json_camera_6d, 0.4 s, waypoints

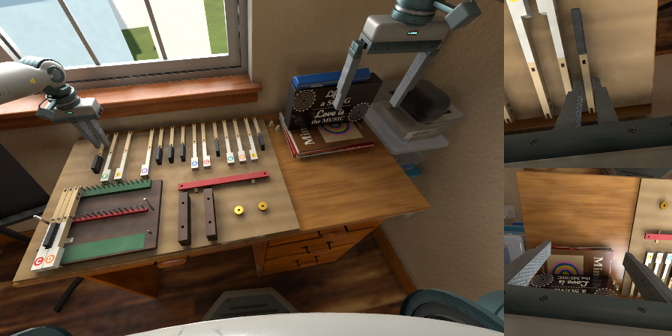R 269 -155 490, 0 61 79, -100 6 -5, 128. L -532 -87 742, 0 61 80, -98 15 -11, 19. Base. Camera 576, 0 -61 -79
{"right": {"position": [0.269, -0.155, 0.490], "rotation": [0.082, 0.791, -0.607, -0.997, 0.065, -0.050], "gripper": 0.128}, "left": {"position": [-0.532, -0.087, 0.742], "rotation": [0.184, 0.782, -0.595, -0.983, 0.147, -0.111], "gripper": 0.019}, "base": [0.000, 0.000, 0.000]}

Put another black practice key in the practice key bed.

{"right": {"position": [0.270, -0.155, 0.490], "rotation": [0.082, 0.791, -0.607, -0.997, 0.065, -0.049], "gripper": 0.128}, "left": {"position": [-0.532, -0.086, 0.744], "rotation": [0.184, 0.783, -0.595, -0.983, 0.142, -0.118], "gripper": 0.008}, "base": [0.000, 0.000, 0.000]}
